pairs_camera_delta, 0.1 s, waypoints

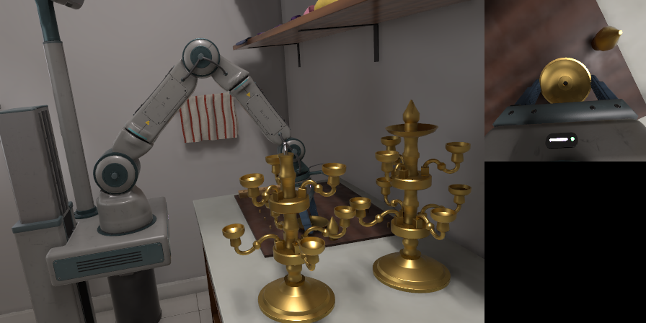R 204 177 1128, 30 94 16, -33 26 -91, 96. Base. Camera 479, -10 -97 -23

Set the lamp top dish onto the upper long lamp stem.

position x=-1 y=-14 z=-3 rotation rx=-0.4 ry=+0.0 rz=-0.1 grip=-10 | base forward=+0 left=+0 turn_left=+0.0
